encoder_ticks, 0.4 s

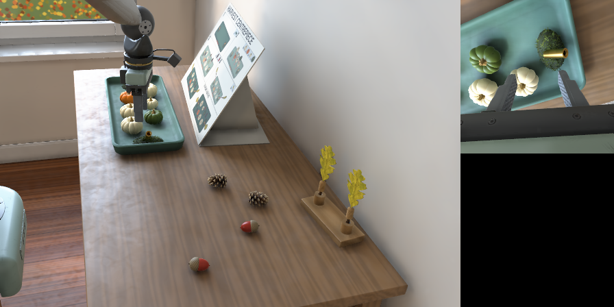R joints 29 27 -30 110 18 48 38, 324 -382 86, 0 0 -100, -96 29 0, 57. Torso joints 390. Camera -767 -252 635, 81 -28 -52, -29 -96 6
2379,2355,1704,3297,2253,2592,2482,57,390

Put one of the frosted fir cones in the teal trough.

2498,2351,1686,3297,2259,2599,2356,55,390
